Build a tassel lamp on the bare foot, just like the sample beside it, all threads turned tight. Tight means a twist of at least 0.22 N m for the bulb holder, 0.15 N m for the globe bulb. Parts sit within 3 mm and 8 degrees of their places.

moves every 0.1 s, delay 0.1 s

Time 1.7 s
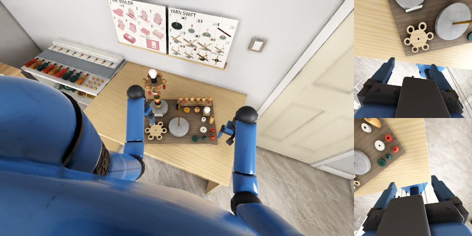C558 R568683329500600500590500457094e558647253 L455689364500600500590500457094e456651287

hold
L498497503503499499500
L494493508507498498500
L489487515512497496500
L485481522518495493500
L482477527522494492500
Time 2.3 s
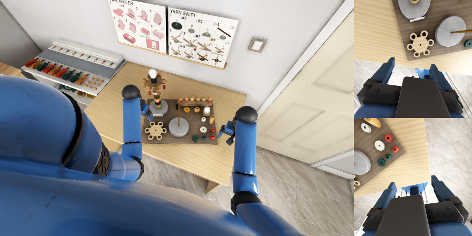C558 R568683329500600500590500457094e558647253 L449682372508597522593501463094e454652284

L480475529524494492500
L479474529524494492500
L480475527522493492500
L484479522518494493500
L489485515513496495500
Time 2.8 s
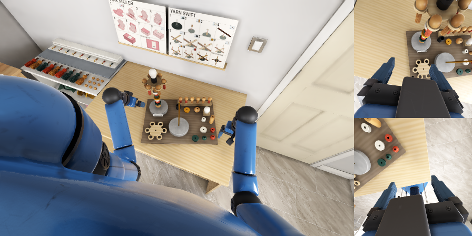C558 R568683329500600500590500457094e558647253 L440670385516581556596500473094e452652281

L494492509508498498500
L498497503
hold
hold
hold
B502502501
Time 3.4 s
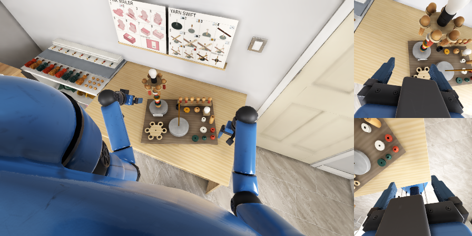C558 R568683329500600500590500457094e558647253 L438668387516577562597500475094e452653280

B509506503
B517511505
B524516507
B528520509
B531522510
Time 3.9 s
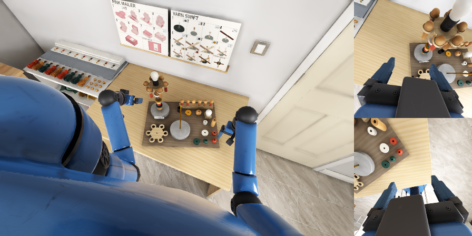C558 R568683330500600500590500457094e557647257 L438668388516577562597500475094e451653283

B529521509
B525518508
B519514506
B512508504
hold
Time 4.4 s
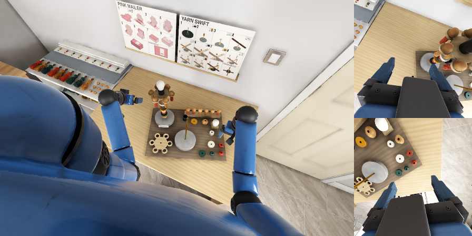C558 R568683329500600500590500457094e558647252 L439669387516577562597500475094e452652279

hold
hold
hold
hold
hold
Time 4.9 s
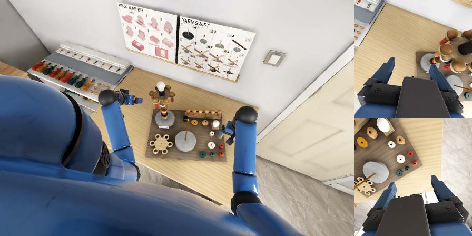C558 R568683330500600500590500457094e558647254 L438668388516577562597500475094e452653281

hold
R500504500e500504500 L500504500e500504500
R500510498e500511500 L501509498e500511500
R500517498e500518500 L501516498e500518500
R500522500e500521500 L500522500e500521500
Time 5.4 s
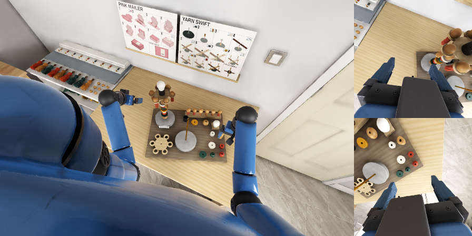C558 R568683329500600500590500457094e558648253 L439668387516577562597500475094e452654280

R500527501e500522499 L499527501e501521498
R500525501e500521499 L499525501e500521498
R500520500e500521500 L500521500e500521500
R500520500e500521500 L500520499e500521500
R500520499e500521500 L500520499e500521500
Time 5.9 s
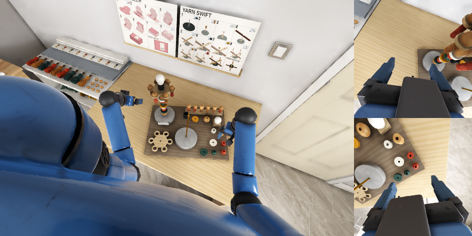C558 R568685329500600500590500457094e558648253 L438670387516577562597500475094e452654279

R500521499e500521500 L500521499e500521500
R500519500e500521500 L500519500e500521501
R500520500e500521500 L500520500e500521501
R500520500e500521500 L500520500e500521500
R500519500e500520500 L500519500e500521501
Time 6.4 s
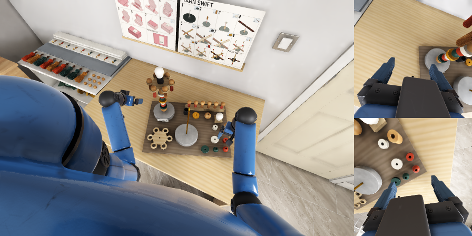C558 R568685329500600500590500457094e558647253 L438670387516577562597500475094e452653279

R500515500e500520502 L500514500e499520502
R500508500e500513502 L500508500e499513502
hold
hold
hold
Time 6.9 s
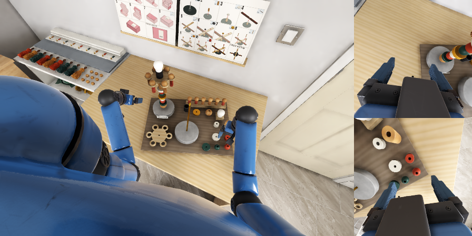C558 R568683329500600500590500457094e558647253 L438668387516577562597500475094e452652280

hold
hold
R498499509503499499460
R496498521507497498460
R493497533510495496460
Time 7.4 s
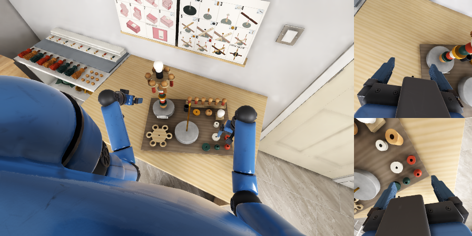C558 R567683335502600507591501460093e557647255 L438668387516577562597500475094e452653280

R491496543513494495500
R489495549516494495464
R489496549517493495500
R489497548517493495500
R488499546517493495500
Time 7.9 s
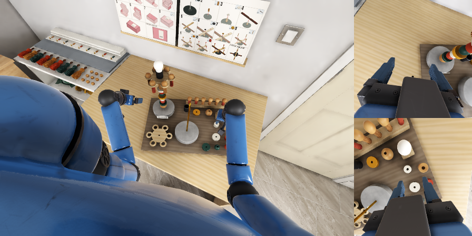C558 R562681359509594532595501470050e555643262 L438668387516577562597500475094e452653280

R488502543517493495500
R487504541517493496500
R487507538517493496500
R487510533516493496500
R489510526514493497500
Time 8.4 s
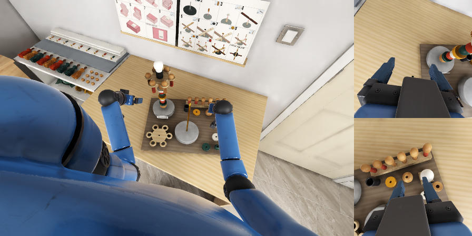C558 R554685382510578562599500485050e552641266 L438668387516577562597500475094e452653280

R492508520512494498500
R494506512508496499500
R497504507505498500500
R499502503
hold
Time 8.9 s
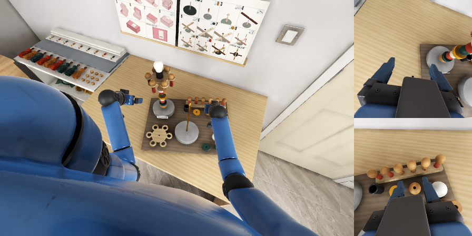C558 R552687387507571570599500490050e551641266 L438668387516577562597500475094e452653280

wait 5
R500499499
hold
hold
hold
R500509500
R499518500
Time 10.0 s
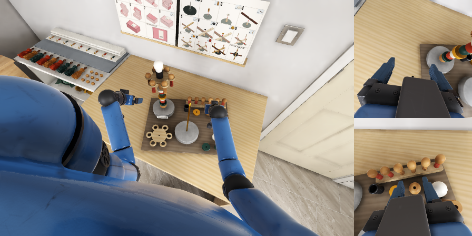C558 R552687387507571570599500490050e551641266 L438668387516577562597500475094e452653280

R499524499
R499527499
R500524499
R500518500
R500509500
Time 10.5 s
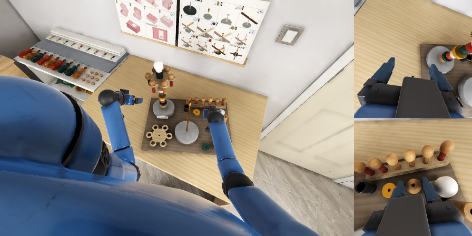C558 R552701387507571570599500490050e551640268 L438668387516577562597500475094e452653280

hold
hold
R500500499500500500460
R500500500500500500460
R500500500500500500460
hold
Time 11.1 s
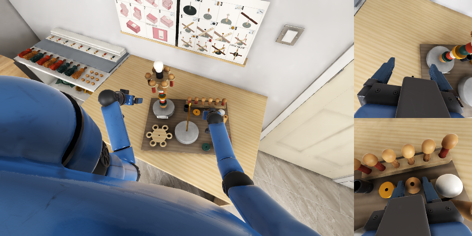C558 R552702387507571570599500490041e551640268 L438668387516577562597500475094e452653280

R500500500500500500490
R500500500500500500490
R500500500500500500490
R500500500500500500490
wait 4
R500491499
R499480499
R495468496500498500500
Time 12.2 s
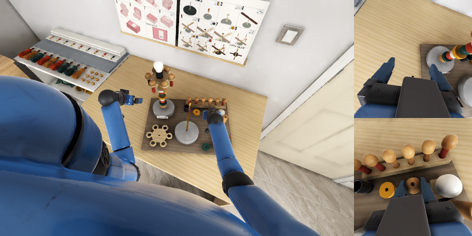C558 R552698387507571570599500490040e551640267 L438669387516577562597500475094e452652280

R490461490500496500500
R485457486501495500500
R482456484501494500500
R482456484500494500500
R482456484500493500500
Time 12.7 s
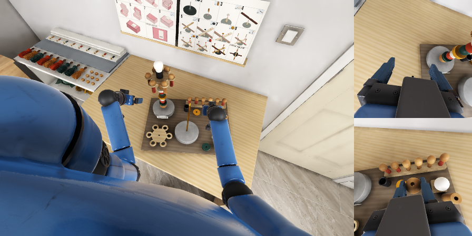C558 R544675379501570571600500499040e550645259 L438668387516577562597500475094e452653280

R481456484500493500500
R481455484501494500500
R482456483501494500500
R482456483500493500500
R482456484500493500500
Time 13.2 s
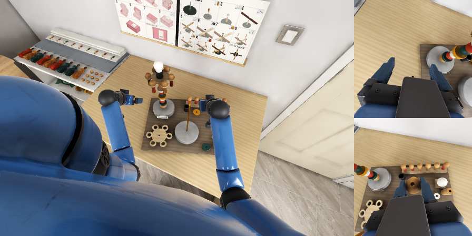C558 R534651370492570571599500512040e548645257 L438668387516577562597500475094e452653280

R481456484500493500500
R481455484501493500500
R481456483500494501500
R477462479499493500500
R474470476498493499500
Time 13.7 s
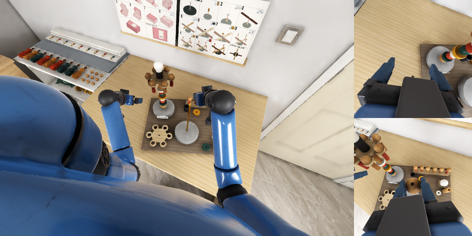C558 R524630361484569570597500523040e545643263 L438669387516577562597500475094e452653280

R476484478498495500500
R480497481
R488505489
R496507496
R499504500
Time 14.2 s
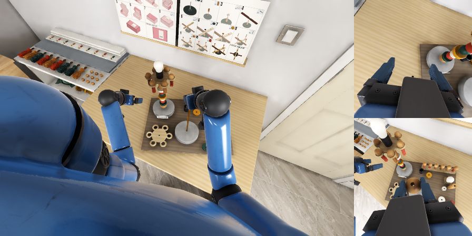C558 R514625352480571568596500528040e542643261 L438668387516577562597500475094e452653280

hold
R500500500
hold
hold
R500501500
R501503500
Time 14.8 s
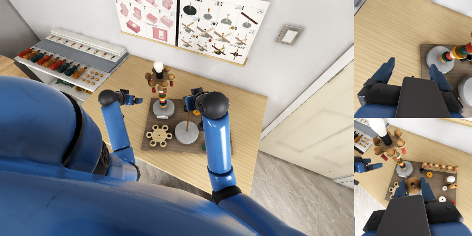C558 R514626352480571568596500528040e542643260 L438668387516577562597500475094e452653280

R501505500
R500505500
R500505500
R500505500
R500505500
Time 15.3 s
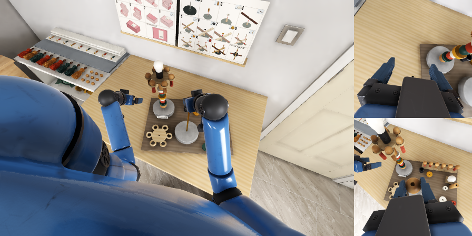C558 R514629352480571568596500528040e542644258 L438669387516577562597500475094e452653280

R500504500
R500503500
hold
hold
hold
R500509499
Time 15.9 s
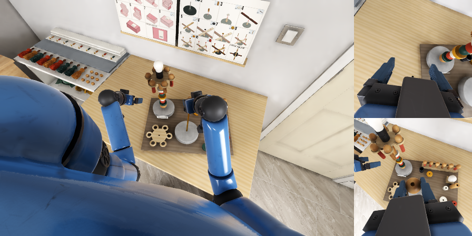C558 R514631352480571568596500528040e542645258 L438669387516577562597500475094e452653280

R500520499
R500531500
R500538500
R500543499
R500544499
